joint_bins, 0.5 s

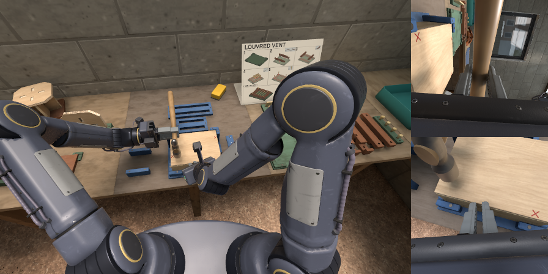R joints -41 41 3 135 46 -35 142, 372 46 84, 59 31 -74, 46 -89 0, 8. L joints 30 48 11 102 62 74 -59, 471 113 157, 13 -99 0, -1 0 100, 22. Torso joints 515. Base. Head 0 53. Camera 46 1 700, 60 0 -80, 0 -100 0

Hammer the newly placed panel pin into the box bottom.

128 128 128 128 128 128 128 21 127 121 130 130 129 128 133 0 128 128 128 128 128 128
